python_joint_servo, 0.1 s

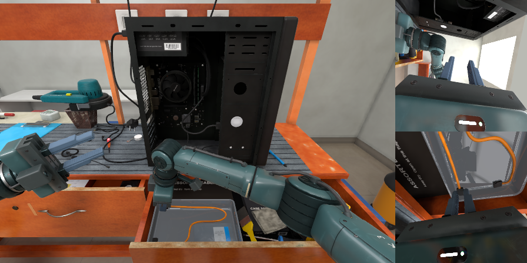R joints 72 -3 -79 65 66 -82 -25, 510 105 895, 12 15 -98, -99 0 -12, 14. L joints 4 79 -10 120 8 34 -17, 433 212 1160, 44 -87 20, -9 18 98, 32. Torso joints 406. Base. Head 0 29. Camera 120 0 1362, 88 0 -48, 0 -100 0
right.servo_j([1.264, -0.054, -1.379, 1.131, 1.160, -1.434, -0.430])
right.gripper.move(0.014)
left.servo_j([0.070, 1.374, -0.173, 2.091, 0.136, 0.589, -0.294])
left.gripper.move(0.032)
torso.move(0.406)
base.move(0.000, 0.000, 0.000)
head.move(0.001, 0.498)

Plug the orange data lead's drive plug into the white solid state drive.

right.servo_j([1.302, -0.030, -1.344, 1.182, 1.200, -1.493, -0.459])
right.gripper.move(0.009)
left.servo_j([0.072, 1.373, -0.174, 2.091, 0.136, 0.588, -0.294])
